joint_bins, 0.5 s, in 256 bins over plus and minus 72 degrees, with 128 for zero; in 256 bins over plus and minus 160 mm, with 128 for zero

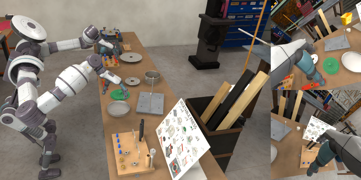R joints 98 87 -44 115 68 -93 51, 606 -567 325, 0 -3 -100, 86 -50 1, 119, tips 21 -14 152, 30 130 154, 6 130 155. L joints 115 16 -59 108 56 -115 74, 669 -88 350, 0 0 -100, -100 0 0, 119, tips 22 14 152, 30 -130 154, 6 -130 154. Torso joints 434. Base. Camera 354 -1709 1107, 27 80 -54, 95 -31 3

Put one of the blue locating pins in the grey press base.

140 130 115 127 125 128 132 255 128 128 128 128 128 128 128 128 128 129 128 128 128 129 128 128 255 128 128 128 128 128 128 128 128 128 127 128 128 128
